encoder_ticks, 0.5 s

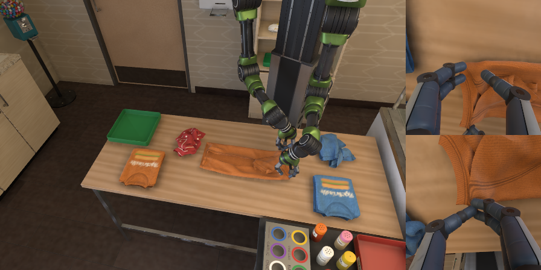R joints -55 8 84 38 -72 114, 295 202 70, -1 3 -100, 43 -90 -3, 0, tips 0 -3 140, 12 5 143, -12 6 144. L joints 20 -7 99 38 -86 98, 427 284 60, -2 3 -100, 49 -87 -3, 24, tips 0 21 146, 12 -20 147, -12 -20 147. Torso joints 745. Base. Camera 1246 515 1190, -50 -47 -73, -64 77 -6
1424,2134,3003,2476,1230,3344,0,0,-3,140,12,5,143,-12,6,144,2281,1970,3176,2476,1066,3166,24,0,21,146,12,-20,147,-12,-20,147,745,0,0,2048

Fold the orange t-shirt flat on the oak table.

1424,2134,3003,2476,1230,3344,0,0,16,129,12,-11,135,-12,-11,134,2297,1969,3165,2484,1065,3146,30,0,24,146,12,-23,147,-12,-23,147,745,0,0,2048
